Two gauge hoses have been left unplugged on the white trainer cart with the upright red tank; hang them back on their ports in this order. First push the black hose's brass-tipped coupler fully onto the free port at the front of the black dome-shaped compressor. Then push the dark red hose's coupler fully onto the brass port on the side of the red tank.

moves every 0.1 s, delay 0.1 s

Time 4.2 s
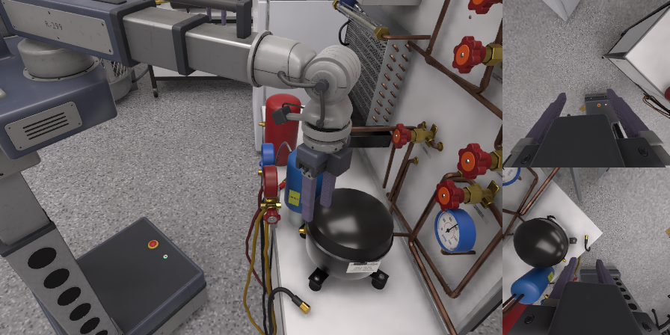C541 R529607348504600495425500434038e504545363 L465607614500600500572500431080e448545596

R499528500e501523499 L499529501e500523500
R499529500e501524500 L499530500e500524500
R499528501e501524500 L499529500e500524500
R500530500e501524500 L499530500e500524500
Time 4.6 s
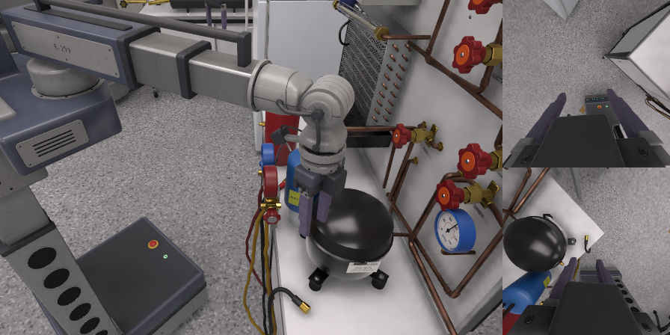C541 R529617348504600496425500434038e504555363 L465617615500600500572500431080e448555596

R500529500e501523500 L500530501e500523500
R500529500e501523500 L500530501e500523500
R499529501e500523500 L499530500e500523500
R499529501e501523500 L499530500e500523500
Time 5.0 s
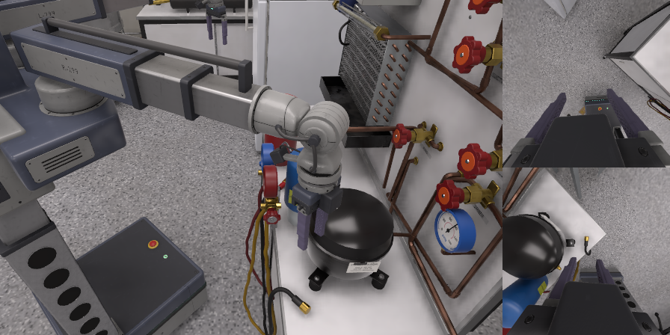C541 R529627348504600496425500434038e504565363 L465627615500600500572500431080e448565597

R499530501e501524500 L499530500e500524500
R499528500e501523500 L500529501e500523500
R499529500e501524500 L499529501e500524500
R499529500e501524500 L499529500e500524500
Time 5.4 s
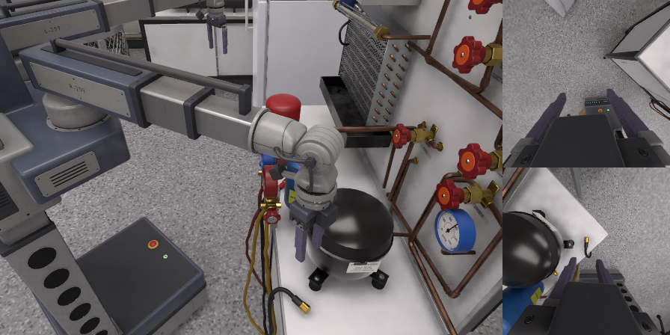C541 R529637348504600496425500434038e504575363 L465637615500600500572500431080e448575596

R500529500e501524500 L499530500e500524500
R500529500e501524500 L500530500e500524500
R499529501e501524500 L500529501e500524500
R499530501e500524500 L499530500e500524500
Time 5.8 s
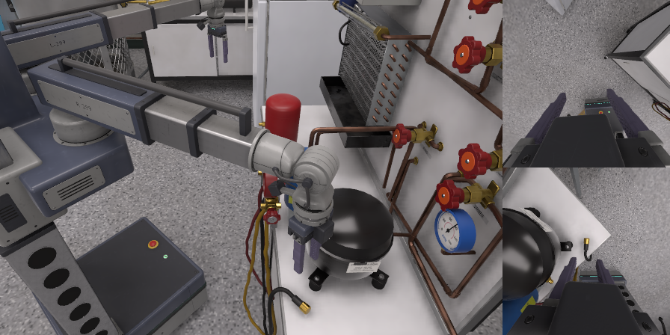C541 R529647348504600496425500434038e504585363 L465647615500600500572500431080e448585596

R499529501e501523500 L499529500e500523500
R500529500e501523500 L499530500e500523500
R500529500e501523500 L500530501e500523500
R499529500e501524500 L500530501e500524500
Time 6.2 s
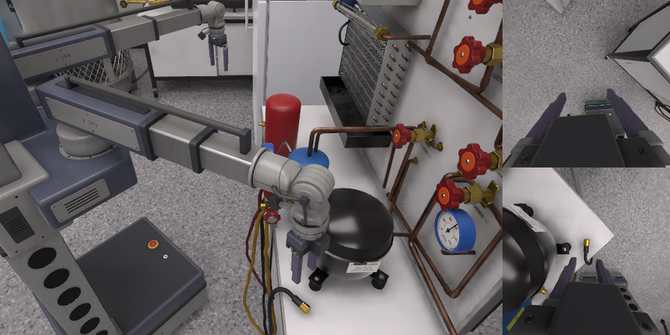C541 R529657348504600496425500434038e504595363 L465657614500600500572500431080e448595596

R499529500e500524500 L499530501e500524500
R499529500e501523500 L499529500e499523500
R500528500e501523500 L499529500e500523500
R499528501e501524500 L500529500e500524500
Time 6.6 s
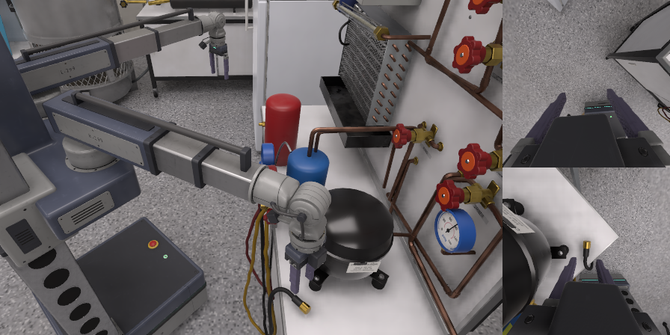C541 R529667348504600496425500434038e504605363 L465667615500600500572500431080e448605596

R499526501e500524501 L500527500e500524500
R499523501e500524501 L499523500e500524500
R500518500e501519500 L499518501e500519500
R500511500e501512500 L499512501e500512500
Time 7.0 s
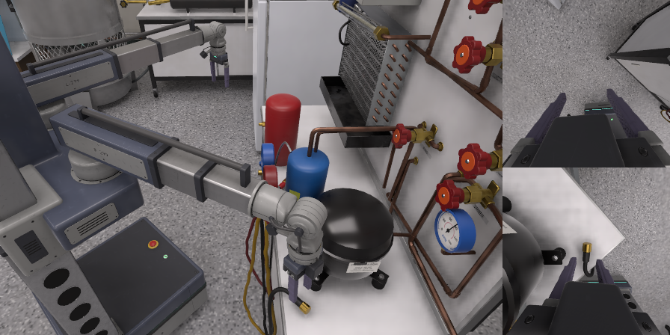C541 R529677348504600495425500434038e504615363 L465677614500600500572500431080e448615596

R500505500e501506500 L500505501e500506500
R499501500
hold
L499499500
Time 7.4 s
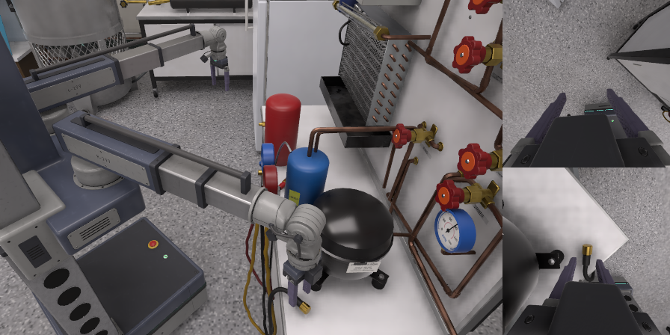C541 R529681348504600495425500434038e504618363 L465681615500600500572500431080e448618597

hold
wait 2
R500502501 L500502500
R500508501e501509500 L500509500e500509500
R499515500e501516500 L500516500e500516500
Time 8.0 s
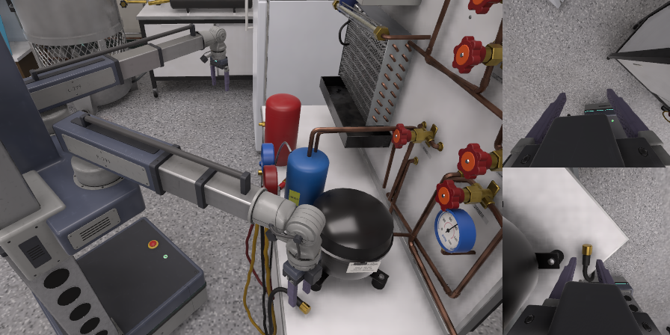C541 R529681348504600495425500434038e504618363 L465681615500600500572500431080e448618596

R499517500e500519500 L499518500e500519500
R499513500e501515500 L499514501e500515500
hold
hold
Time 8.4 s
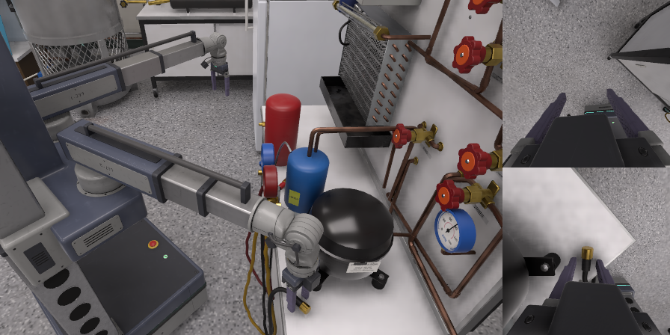C541 R529688348504600495425500434038e504625363 L465688615500600500572500431080e448625596

R500498500
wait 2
R499499501500500500494
R499499502500500500462
hold
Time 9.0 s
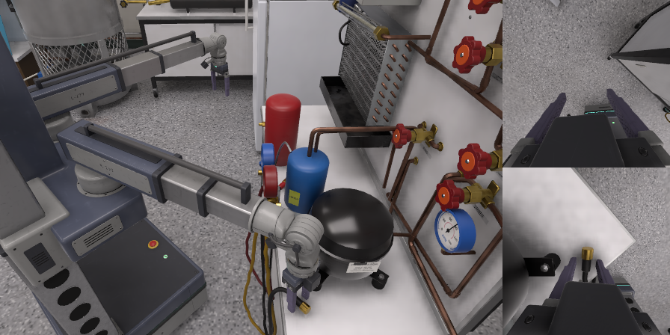C541 R529688348504600495425500434038e504625363 L465688615500600500572500431080e448625597

hold
hold
hold
hold
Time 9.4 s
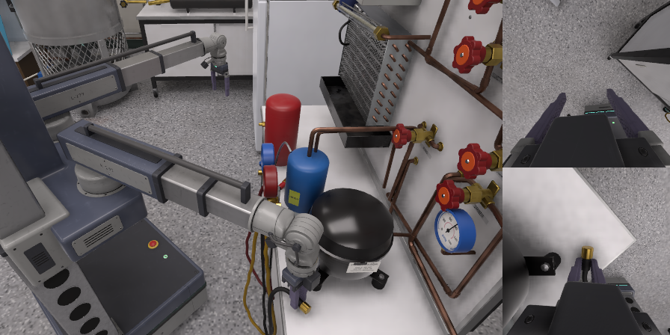C541 R529688348504600495425500434016e504625363 L465688615500600500572500431080e448625597

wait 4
R499499500
hold
hold
R499497501 L500497500
R499490501e500491501 L500491500e500491500
R499481501e501483501 L499482500e500483500
R500473500e501478500 L499474500e499478500
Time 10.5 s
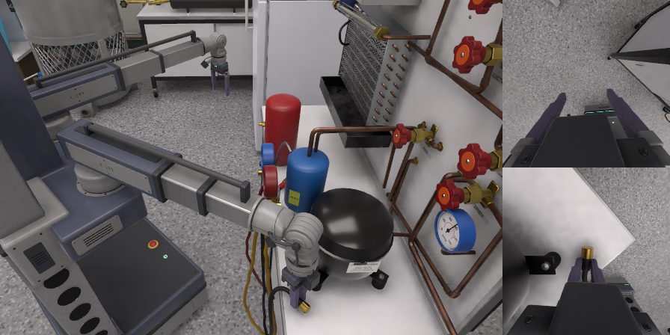C541 R528687348504600495425500434016e504624363 L465687615500600500572500431080e448624597

R500469500e500476501 L499470500e500476500
R500470500e500476501 L500471500e500476500
R499473500e500477500 L500474500e500477500
R499480500e501481500 L499480501e500481500
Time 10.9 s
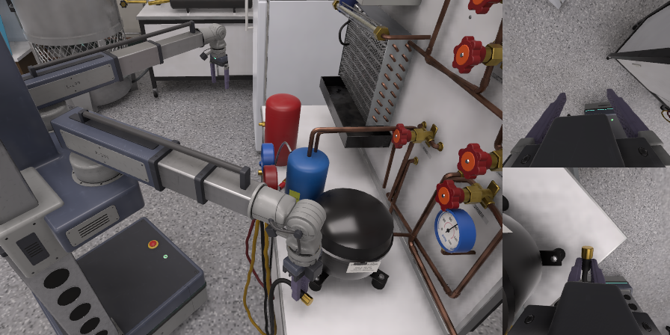C541 R529677348505600495425500434016e504614363 L465677615500600500572500431080e448614596

hold
hold
L500501500
hold
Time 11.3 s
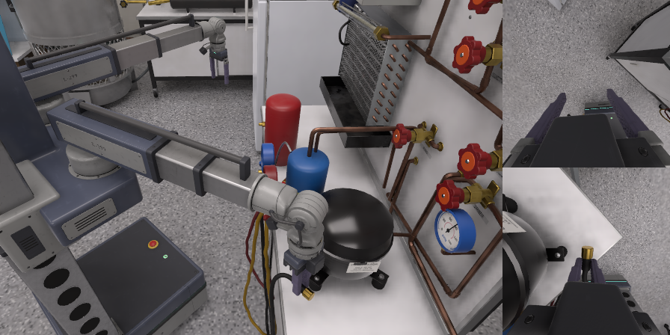C541 R528672348504600495425500434016e504609363 L465672615500600500572500431080e448609597

hold
hold
hold
hold
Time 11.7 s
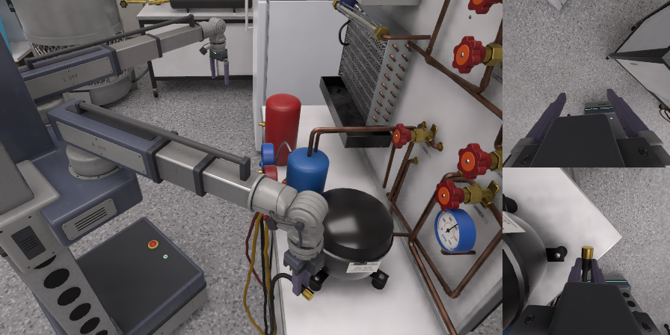C541 R528672348504600495425500434016e504609363 L465672615500600500572500431080e448609596

hold
hold
hold
hold
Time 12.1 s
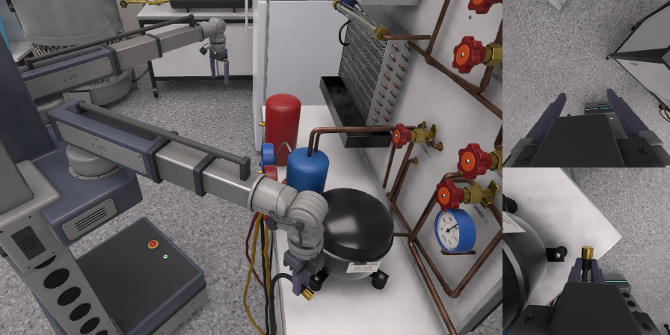C541 R528672348504600495425500434016e504609363 L465672615500600500572500431080e448609596

hold
R498499504502498500500
R496499508504494499500
R494498513507490497500
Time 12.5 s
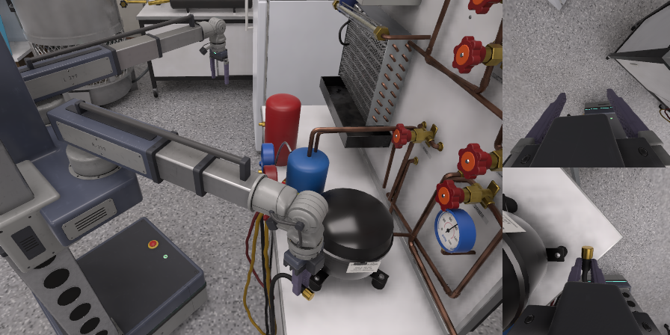C541 R528672349504600496425501434016e504609363 L465672615500600500572500431080e448609596

R493497516509488497500
R492497519510486497500
R492495521511485496500
R492494522512484496500
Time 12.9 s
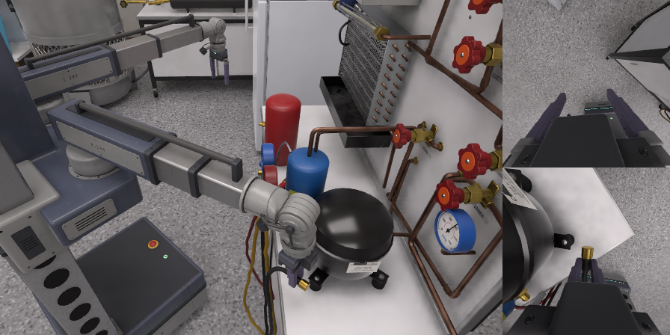C541 R526672355508599508437511423016e499609362 L465672615500600500572500431080e448609596

R492493522512484496500
R493492522512484496500
R493491522511484496500
R493490521512484497500
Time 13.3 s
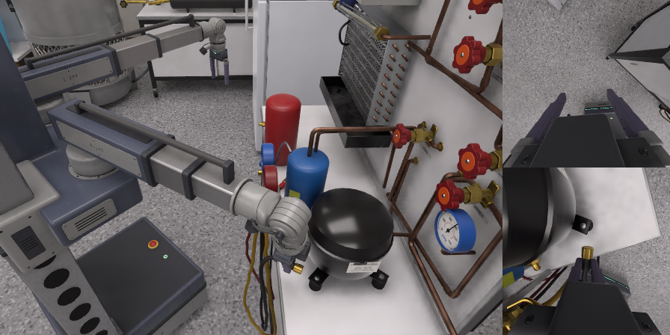C541 R523670363510596526457528414016e496609360 L465672615500600500572500431080e448609596

R494489521512484497500
R496488521512484496500
R497487521511484496500
R498487519511486497500
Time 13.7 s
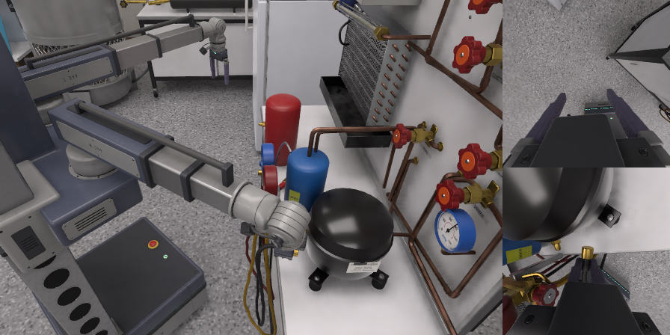C541 R521666372507590543478544413016e496609359 L465672615500600500572500431080e448609596

R498488516509488497500
R499490513508490497500
R499491510506492498500
R500493507504494499500
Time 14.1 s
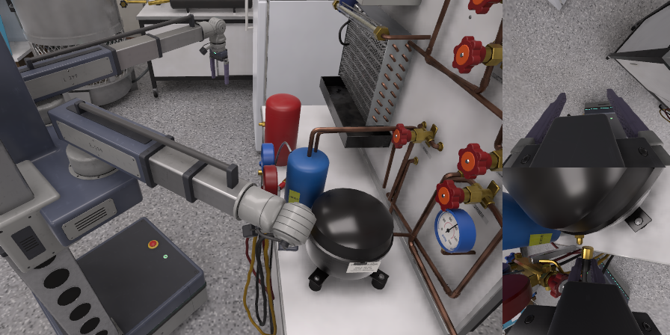C541 R521662378502583555496555417016e498609358 L465672615500600500572500431080e448609596

R500495504503496499500
R500497502
hold
hold
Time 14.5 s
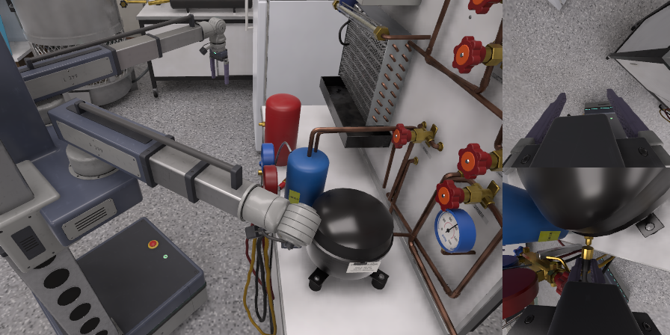C541 R521660380500581559502559419016e500609357 L465672615500600500572500431080e448609596

hold
hold
hold
hold
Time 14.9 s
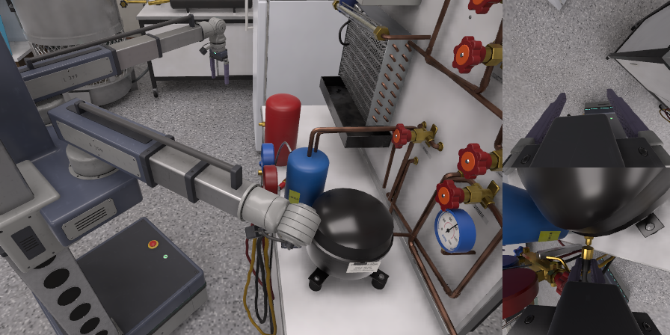C541 R521660380500581559502559419016e500609357 L465672615500600500572500431080e448609596

hold
hold
hold
hold
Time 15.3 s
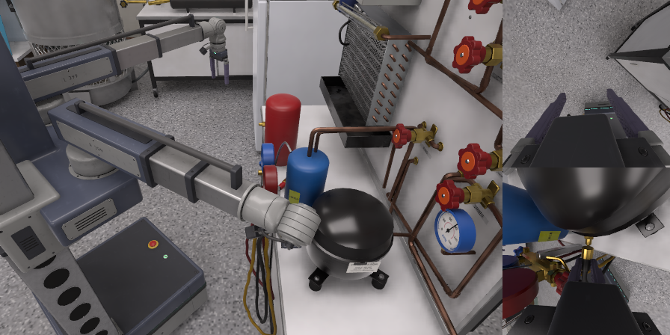C541 R521660380500581559502559419016e500609357 L465672615500600500572500431080e448609596

R500499501
R503499501
R505499501
R507499501
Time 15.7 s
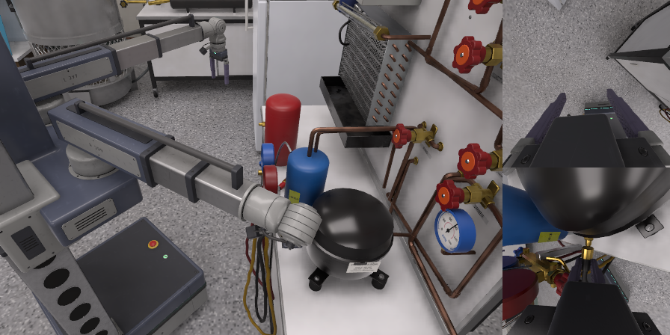C541 R521660380499581559502559419016e500609357 L465672615500600500572500431080e448609596

R510499501
R512499501
R514499501
R515500502500502497500
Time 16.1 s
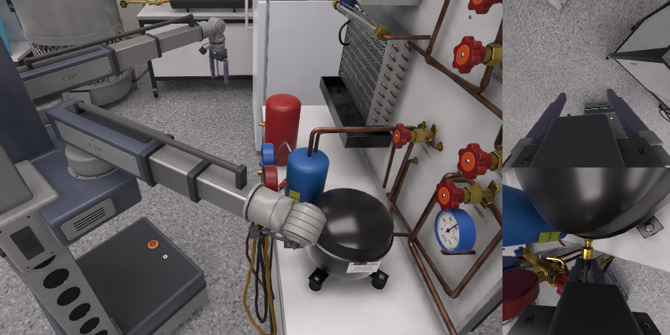C541 R522660380497581559502559419016e502609357 L465672614500600500572500431080e448609596

R516500502
hold
hold
hold
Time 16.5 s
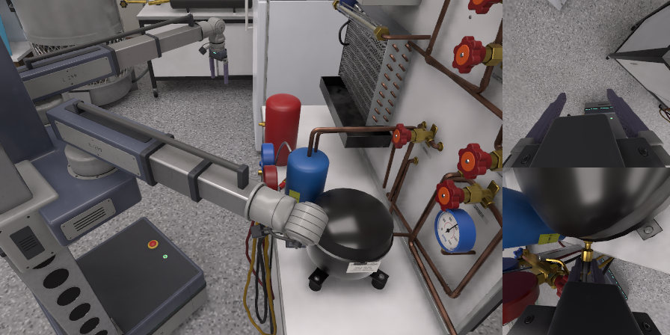C541 R522660380497581558502558419016e503609357 L464672615500600500572500431080e448609596

R508499502
R504499502
R500499502
R498499502
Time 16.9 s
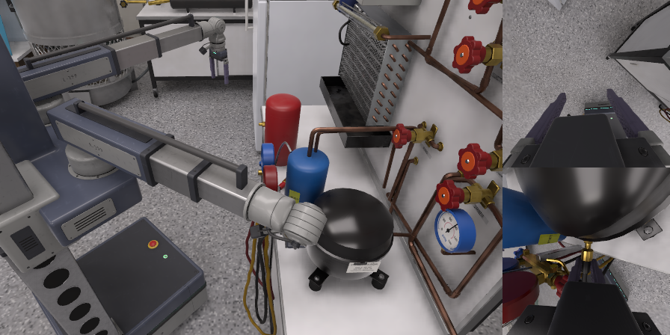C541 R523660380499581559502559419016e503609357 L465672615500600500573500431080e448609597

R497499502
hold
hold
R498499502500500500524
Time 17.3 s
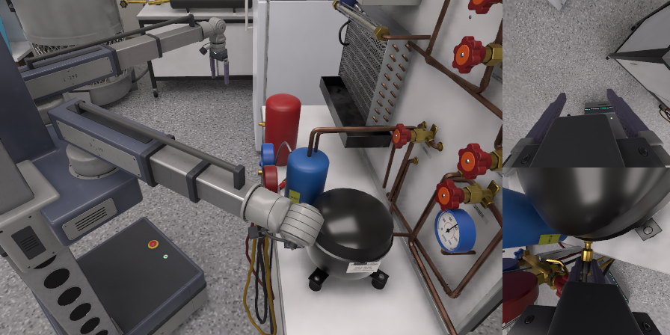C541 R523660380500581559502559419016e501609357 L465672615500600500572500431080e448609596

hold
R499499501
hold
R499498499
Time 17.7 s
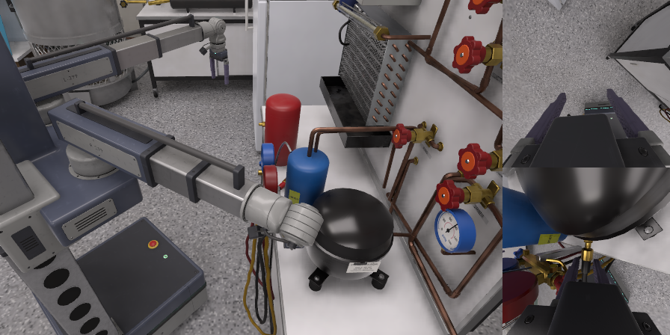C541 R522660380500581559502559419030e501609357 L465672615500600500572500431080e448609596

hold
hold
R500499500
hold
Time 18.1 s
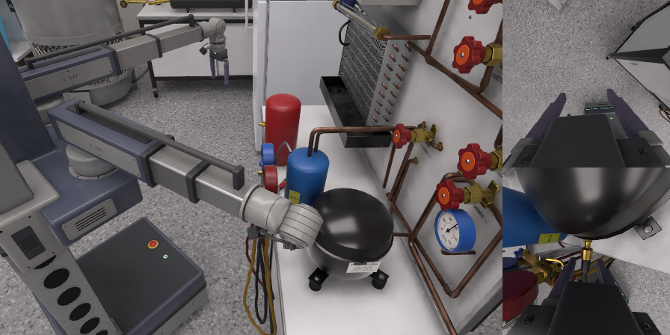C541 R522660380500581559502559419040e501609357 L465672615500600500572500431080e448609596

hold
hold
R499498500 L499498501
R499494500e500495500 L499495501e500495500
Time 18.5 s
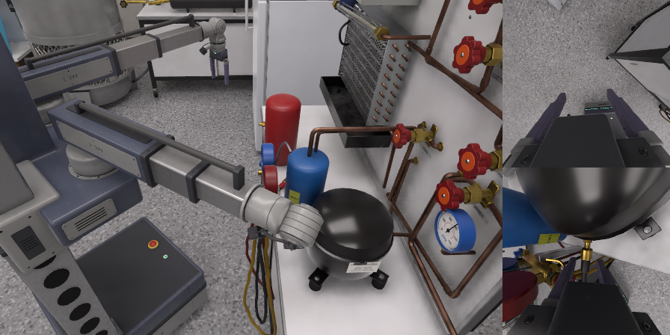C541 R522660380500581559502559419040e501609357 L465672615500600500572500431080e448609596

R499489500e500490500 L499489500e500490500
R500483500e500484500 L500483500e500484500
R500477500e500480500 L500478500e500480500
R500473501e500477498 L500473501e500477500
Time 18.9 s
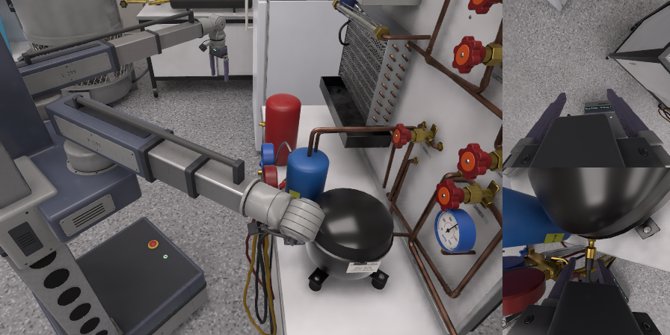C541 R522656380500581559502559419040e501606357 L465667615500600500572500431080e448606596

R499469501e500476497 L499469500e500476500
R499470500e500476497 L499469500e500476500
R499470500e500477498 L499469500e500477500
R499471501e500476499 L500470501e500476500
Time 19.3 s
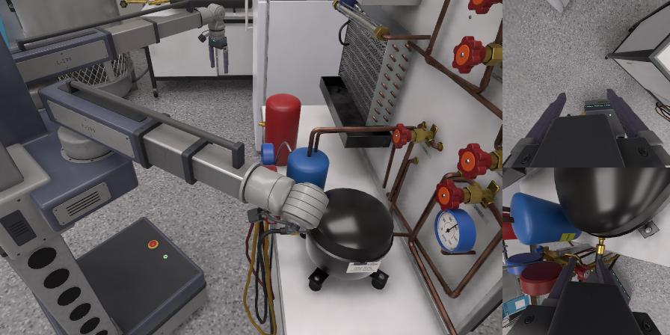C541 R522645380500580560502560420040e501596356 L465657614500600500572500431080e448596596

R499471501e500476499 L500469501e500476500
R500471501e500476500 L499469500e500476500
R500471500e500476499 L499469500e499476500
R499472500e500477500 L499470500e500477500
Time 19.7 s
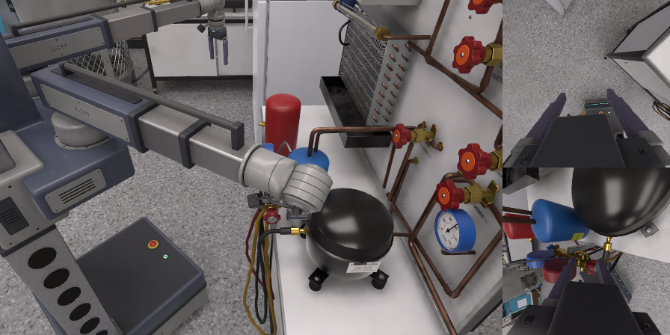C541 R522635380500580561502561420040e501586356 L465647614500600500572500431080e448586596

R499471500e500476499 L500468501e500476500
R499471501e500476500 L499469501e500476500
R500471501e500477499 L499469501e500477500
R499472501e500476500 L499470500e500476500
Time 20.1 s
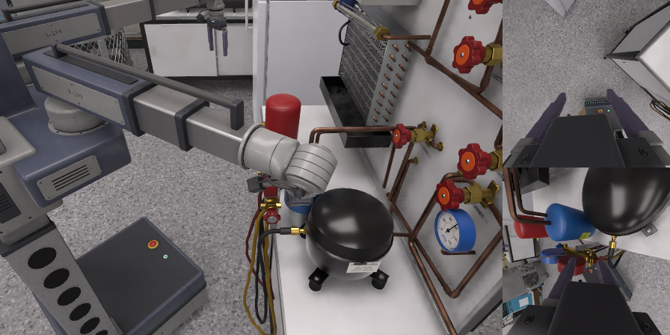C541 R522625380500580561502561420040e501576356 L465637615500600500572500431080e448576597

R499471500e500477500 L500469500e500477500
R499471500e500476499 L500469500e500476500
R500472500e500477500 L499470500e500477500
R500473501e500476501 L499470500e500476500
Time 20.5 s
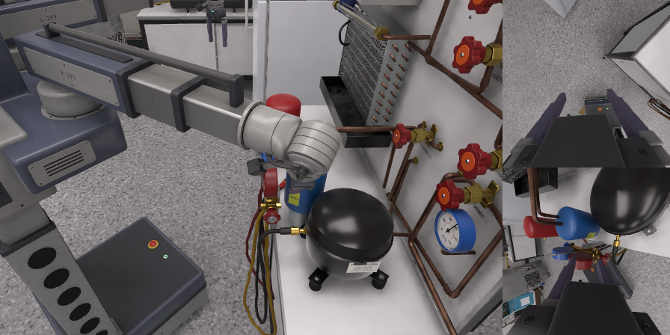C541 R522615380500580561502561420040e501566356 L465627615500600500572500431080e448566596

R499475501e500476502 L499472501e500476500
R499479501e499478503 L500477501e500478500
R499485500e500485502 L499484501e500485500
R500492500e500493501 L499492500e500493500
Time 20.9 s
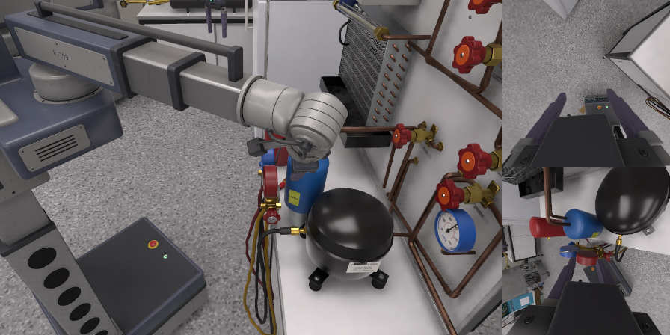C541 R522606380500581559502559419040e501556356 L465618615500600500572500431080e448556597

hold
hold
hold
R499499501
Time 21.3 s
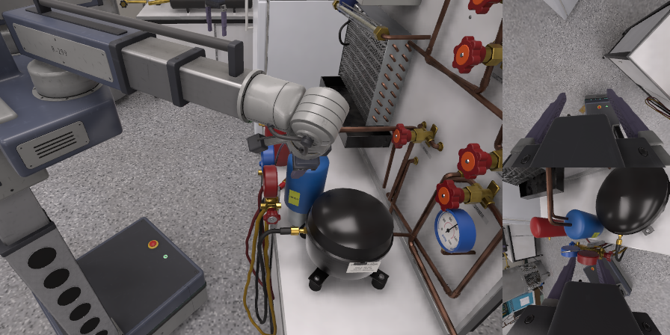C541 R522605380500581559502559419040e501554357 L465617614500600500572500431080e448554596

hold
R496499502500500500510
R488499506
R479499512
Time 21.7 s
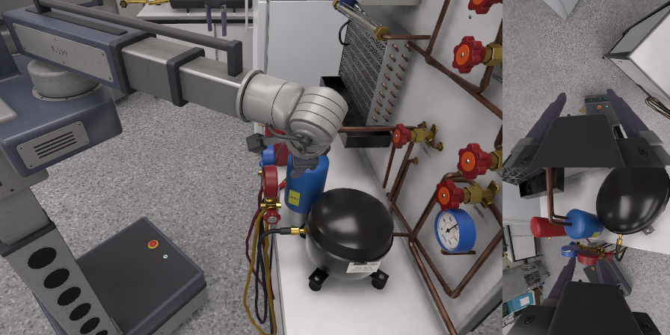C541 R522605380500581559502559419040e501554357 L465617614500600500572500431080e448554596

R472499523
R469500533499500499500
R471503542497499499500
R477507548493498499500
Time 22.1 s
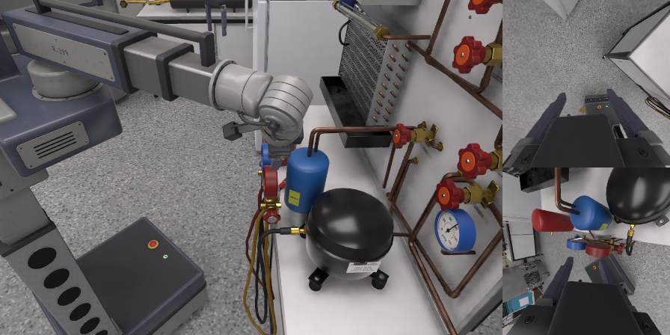C541 R511605390501581558502558419050e490554365 L465617614500600500572500431080e448554596

R485512550489496498500 L500500501
R492514550486495497500
R498515549484495496500
R503514549482495496500
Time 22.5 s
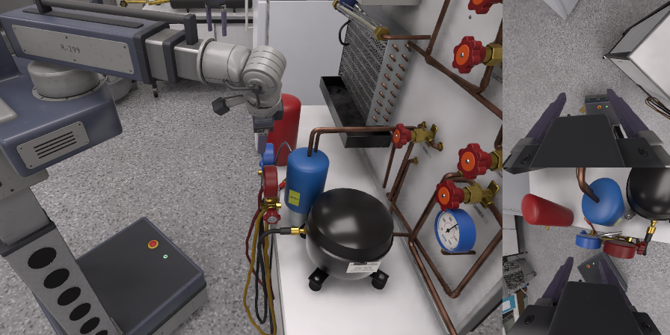C541 R506611411500590544508544410050e482554388 L465617615500600500572500431080e448554596

R509512548482494496500
R514509547482494496500
R520507546483494496500
R524504544484495496500
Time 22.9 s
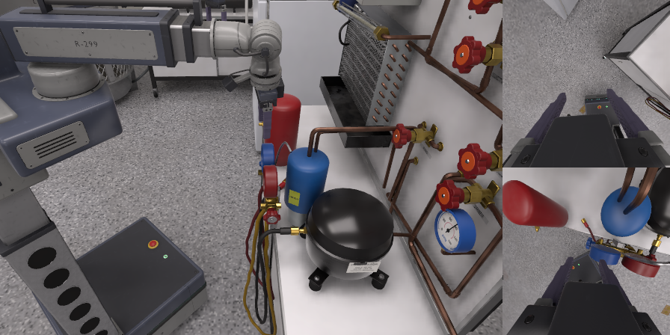C541 R510616430503598519518519403050e483554415 L465617615500600500572500431080e448554596

R527502538488496497500
R526500531491497498500
R523499523495498498500
R519499516497499499500
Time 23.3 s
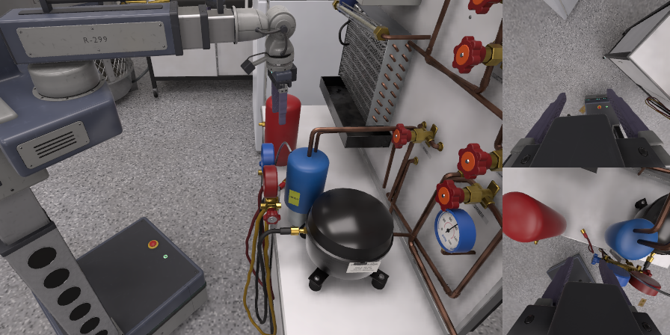C541 R521617445505600503523501403050e491554437 L465617615500600500572500431080e448554596

R514499510
R509499506
R504499503
hold
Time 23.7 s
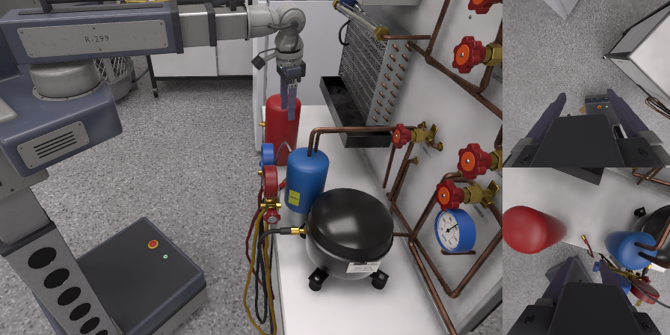C541 R526617449506600501524500403050e498554443 L465617615500600500572500431080e448554597

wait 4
R499499499
hold
hold
hold
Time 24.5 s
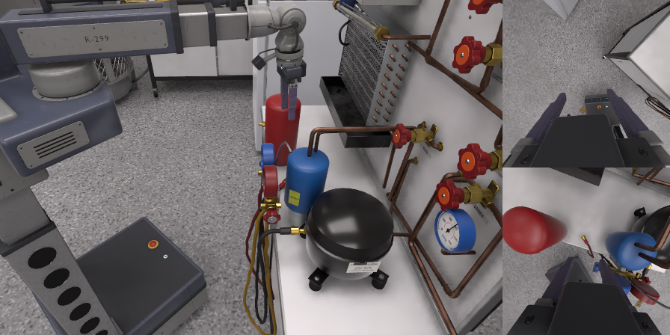C541 R526617448506600501524500403050e498554443 L465617615500600500572500431080e448554597

hold
R499502500 L499502500
R499506500e499508500 L499507500e500508500
R499512500e499513500 L499512500e500513500
R500517500e500518500 L499517500e500518500
R500522500e500521500 L499522500e500521500
